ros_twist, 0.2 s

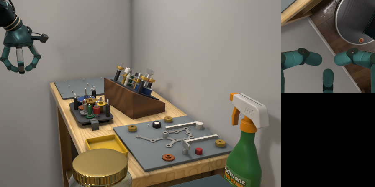R 317 102 101, 0 0 -100, -98 20 0, 23, tips 0 -20 136, 17 10 136, -17 10 136. Base. Camera -384 -744 379, 83 46 -32, 49 -87 1

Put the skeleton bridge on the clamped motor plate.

twist: {linear: {x: 0.000, y: 0.000, z: 0.000}, angular: {x: 0.00, y: 0.00, z: 0.00}}
gripper: {position: 0.023}
thumb: {thumb_x: 0.000, thumb_y: 0.000, thumb_z: 0.000}
index: {index_x: 0.000, index_y: 0.000, index_z: 0.000}
middle: {middle_x: 0.000, middle_y: 0.000, middle_z: 0.000}
cmd_vel: {linear: {x: 0.000, y: 0.000}, angular: {z: -0.11}}
